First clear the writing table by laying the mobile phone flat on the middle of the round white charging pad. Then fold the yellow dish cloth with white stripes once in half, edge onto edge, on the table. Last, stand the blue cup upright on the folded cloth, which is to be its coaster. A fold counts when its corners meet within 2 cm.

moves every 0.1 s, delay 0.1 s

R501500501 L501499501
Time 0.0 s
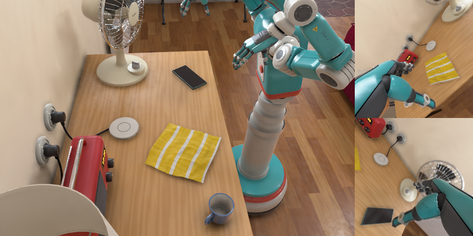C545 R513611473500600500400500494063t510492581i514569582m503570583r492570580l481569568e547596521 L543609405500600500600500506063t510508581i514431582m503430583r492430580l481431568e598611402

Lt500501500i500498500
Lt500505498i500493497m500496498r500498499
Lt500511494i500488493m500490494r500493496l500496498
Lt499514491i500482488m500487492r500487492l499492494
Lt500512490i500488491m500488492r500486491l498488489
Li500492493m500490493r500491494l498488489
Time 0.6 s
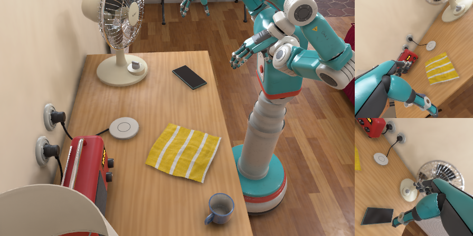C545 R513611473500600500400500494063t510492581i514569582m503570583r492570580l481569568e547596521 L543609405500600500600500506063t510517576i514420577m503422578r492423577l481429566e598610402

Li500495495r500494495
hold
Li500497496l500498498
hold
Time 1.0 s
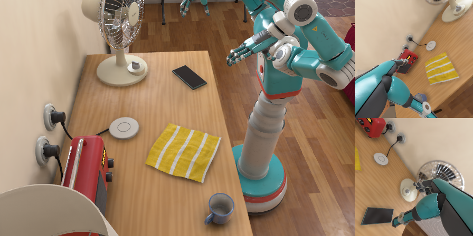C545 R513611473500600500400500494063t510492581i514569582m503570583r492570580l481569568e547596521 L543609405500600500600500506063t510524570i514413572m503412571r492413569l479417555e598610402

R501501502 L501502501i500498497
R501507502e495510499 L501507501e497508499
R501515501e493520498 L500515502e495517499
R500523501e491527498 L500522502e494525498
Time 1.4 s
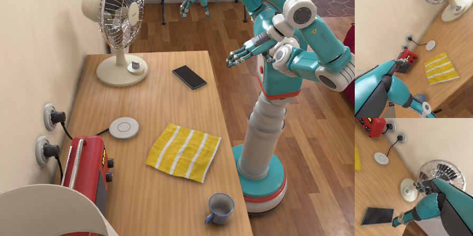C545 R513613473500600500400500494063t510492581i514569582m503570583r492570580l481569568e546597521 L543611405500600500600500506063t510524569i513413572m503412571r492412568l480417554e598612402

R500528501e490529500 L501527501e494530496
R501526502e491527501 L501526501e495529496
R502521502e494524499 L502522501e495524498
R502520502e495523498 L502520501e495522499
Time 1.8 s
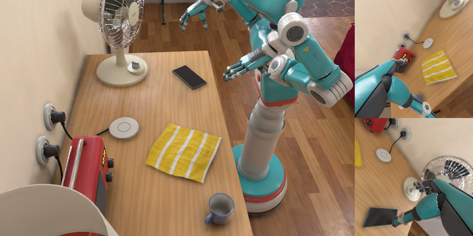C545 R512623473500600500400500494063t510492581i514569582m503570583r492570580l481569568e543608522 L543621405500600500600500506063t510524569i514412571m503412571r492412568l480417554e596624400

R502522501e494524498 L502521501e495523499
R501521501e494524498 L501521501e495523499
R502519501e495523498 L502519501e496522500
R502514501e497521496 L503514501e496517502
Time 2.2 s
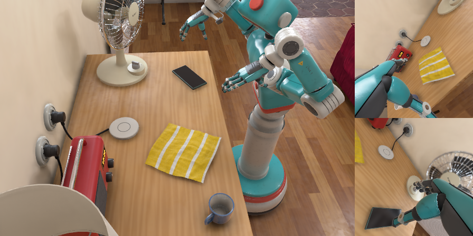C545 R512633473500600500400500494063t510492581i514569582m503570583r492570580l481569568e541618522 L543631405500600500600500506063t510524569i514412571m503412571r492412568l480417554e595634400

R503506501e498514496 L503506502e497509502
hold
hold
hold
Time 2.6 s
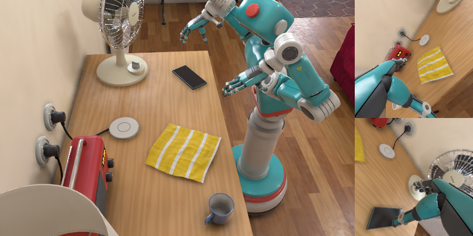C545 R513635473500600500400500494063t510492581i514569582m503570583r492570580l481569568e540623521 L543634405500600500600500506063t510524569i514411571m503412571r492412568l480417554e594639401

hold
hold
hold
hold
Li500500499
Li500500499
Li500499498
Li500499498
Li501498497
Li501498497
Li500498497
Li500498497
Li500498497
Li500498498
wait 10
Li500499498
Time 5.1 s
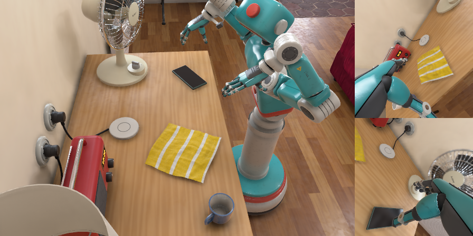C545 R513635473500600500400500494063t510492581i514569582m503570583r492570580l481569568e540623521 L543634405500600500600500506063t510524569i514412571m503412571r492412568l480417554e594639400

Li500499498
Li500499498
Li500499498
hold
hold
hold
hold
hold
hold
hold
hold
hold
hold
Li501499498
Li501499498
hold
hold
hold
hold
hold
hold
hold
Li500499498
Li500499498
Li500499498
Li500498497
Li500498497
Li500498497
Li500498497
Li500498497
Li500498497
Li500498497
Li500498498
hold
hold
hold
hold
Li500499498
Li500499498
Li500499498
Li500498497
Li500498497
hold
hold
hold
hold
hold
Li501499498
Li501499498
Li500499498
Li500498497
Li500498497
Li500498497
Li500498497
Li500498497
Li500498497
Li500498498
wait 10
R501501510 L500507500
R501502519500500501500e501499519 L498516498500500501500
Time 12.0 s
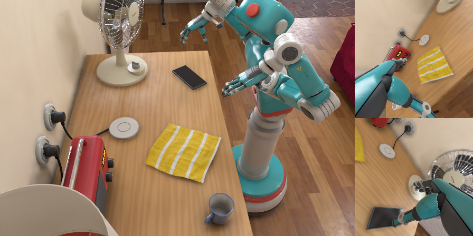C545 R513635473500600500400500494063t510492581i514569582m503570583r492570580l481569568e540623521 L543634405500600500600500506063t510524569i514411571m503412571r492412568l480417554e594639400

R502503526e502499526 L496524498e493526489
R502504529500500501500 L495529498
R502504529500500501500 L494528499499500501500
R501503522 L494520502499501501500e467535493
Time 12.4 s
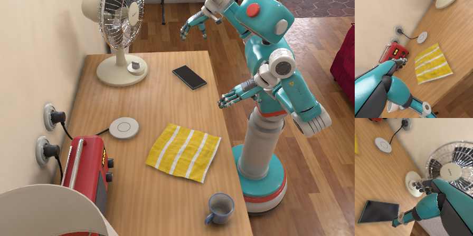C545 R513637483499600500400499494063t510492581i514569582m503570583r492570580l481569568e541624531 L541645404499600500600501506063t510524569i514411570m503412571r492412568l480417554e591649396

R501501515e499504507 L497513503500501501500e484520498
R502501511e500502509 L500510502500499501500e498511499
R503501510500500501500 L501510502e501509499
R502501510 L500510503
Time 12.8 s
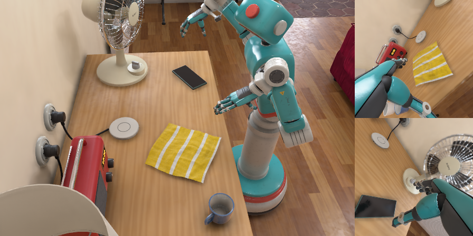C545 R513638489498600500400498494063t510492581i514569582m503570583r492570580l481569568e541625538 L539650404498600500600502505063t510524569i514411570m503412571r492412568l480417554e583659394

R501501510 L498510503500500501500
R501501510 L498508503
R501501511 L498508503
R501501510 L498509504
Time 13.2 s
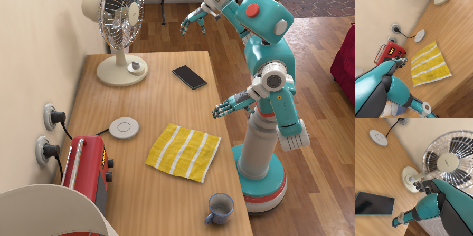C545 R513639493498600500400498494063t510492581i514569582m503570583r492570580l481569568e541626542 L538654405497600500600503506063t510524569i514411570m503412571r492412568l480417554e582664394

R501501510499500501500 L499509503
R501501513 L498510505500499501500t500500501i500501500m500502501r500501501l500500501
R502503528500500501500 L492517519500496501500
R502506543500500501500 L486524534500493501500t500499502i500502501m500502502r500502502l500501501e502501500
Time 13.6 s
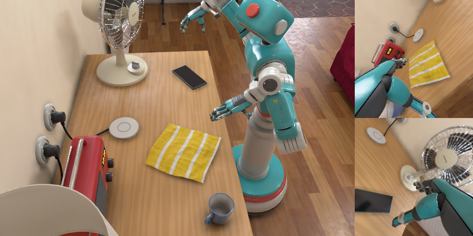C545 R513639498497600500400497494063t510492581i514569582m503570583r492570580l481569568e542628546 L537659407496600500600504507063t510524570i513412571m503413571r492412569l480417555e581668394

R502507552500500502500 L485522546501491501500i501500499m500501501
R503507553500500502500 L486515551501491501500t500498501i501500499m500502501r500502501l501501501
R503508552500500502500 L486510552501491501500t500499501
R502508551500500502500 L486509553501491500500t500498502i500500499m500502502r500502501l501501502e491416520
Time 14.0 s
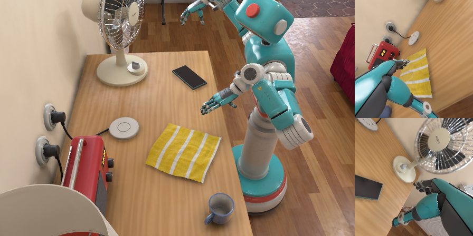C545 R514642519494600499400494494063t510492581i514569582m503570583r492570580l481569568e548636561 L530667426495600500598505520063t510523572i514415574m503415573r492415571l480418556e582660394

R502507549 L486508554502491500500t500499501
R502506544500500501500 L485508555502491500500t500498501i500500499m500502502r500502502l501502502
R502504535500500501500 L485508554501491501500i500500499e456449553
R502503524500500501500 L486508551501492501500t500498501i500501499m500502501r500502502l500501502e451472549
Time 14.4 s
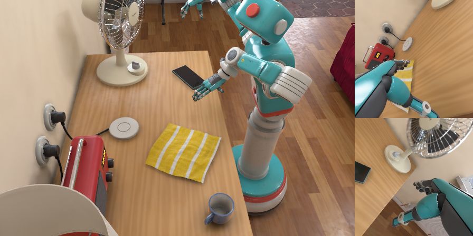C545 R514645538492600499401492494063t510492581i514569582m503570583r492570580l481569568e557645572 L524671448496600500594504533063t510521573i514417575m503417575r492417572l481420558e575628407

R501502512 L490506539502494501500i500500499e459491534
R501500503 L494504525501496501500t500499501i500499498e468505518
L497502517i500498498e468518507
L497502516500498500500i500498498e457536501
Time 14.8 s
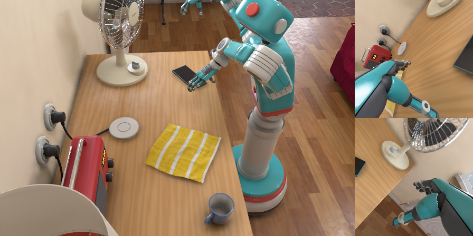C545 R514646543492600499401492494063t510492581i514569582m503570583r492570580l481569568e561648574 L520674463495600501592505540063t510519574i514420577m503418575r492418573l481422560e558622422

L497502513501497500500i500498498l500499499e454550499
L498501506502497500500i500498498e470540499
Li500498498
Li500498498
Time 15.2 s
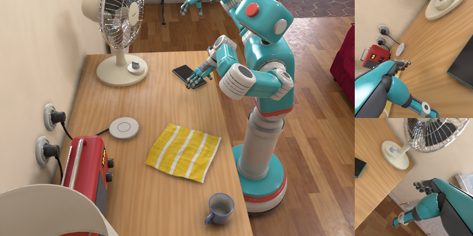C545 R514646543492600499401492494063t510492581i514569582m503570583r492570580l481569568e561648574 L518674467495600502590504543063t510519575i514420577m503418575r492418573l481421560e543637422

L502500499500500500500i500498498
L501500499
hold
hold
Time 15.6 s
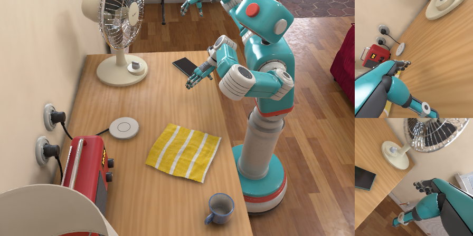C545 R514646543492600499401492494063t510492581i514569582m503570583r492570580l481569568e561648574 L518674467495600502590504543063t510519575i513420577m503418575r492418573l481421559e543638422

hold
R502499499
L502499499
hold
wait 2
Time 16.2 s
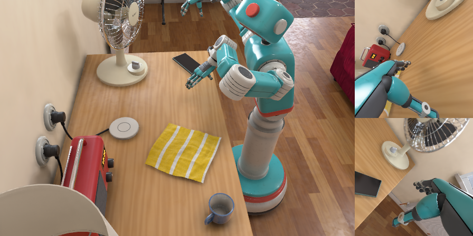C545 R514646543492600499401492494063t510492581i514569582m503570583r492570580l481569568e561648574 L518674467495600502590504543063t510519575i513420577m503418575r492418573l481421559e543638422

L501500498
L501499496499499501500
L499497493498498501500
L496494489497497502500e506495496
L495491483495496503500e510492494
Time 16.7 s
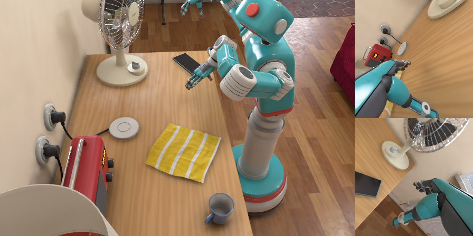C545 R514646543492600499401492494063t510492581i514569582m503570583r492570580l481569568e561648574 L518673465494600500589506544063t510519575i513420577m503418575r492418573l481421559e543637421

L494489477494494504500e513490492
L493486472493492504500e516488491
R501499498 L494483467493491505500e519488490
L495481463493490505500e522490488
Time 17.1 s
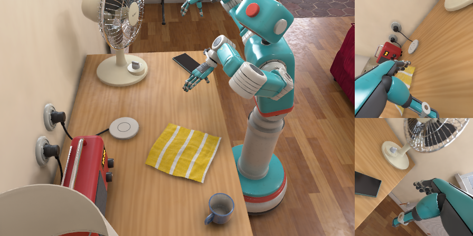C545 R514646543492600499401492494063t510492581i514569582m503570583r492570580l481569568e561648574 L515669457490599491585513550063t510519575i513420577m503418575r492418573l481421559e549633418

L497479458493488505500e525491487
L501477454494487504500e529492486
R502499500 L505477451496486504500e532494485
L509478449498486504500e533499484
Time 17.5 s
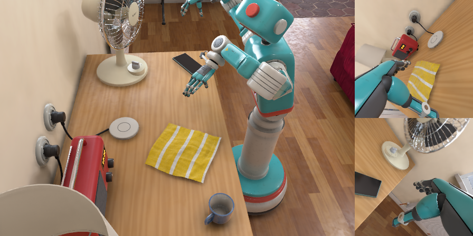C545 R514646543492600499401492494063t510492581i514569582m503570583r492570580l481569568e560648574 L514660437486597479573525564063t510519575i513420577m503418575r492418573l481421559e560629412

L513480448500487503500e534503484
L517484449502488502500e533507485
L519489451505489501500e531512485
L520496455507491501500e528517486
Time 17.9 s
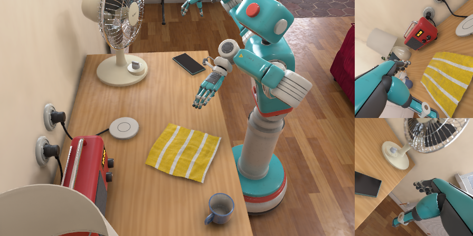C545 R514646543492600499401492494063t510492581i514569582m503570583r492570580l481569568e561648574 L518653418486596477561527575063t510519575i513420577m503418575r492418573l481421559e575630405

L520502459509493500500e525522486
L518507465510497499500e520524488
L514512472511500499500e514526489
L509515479511504499500e508528490
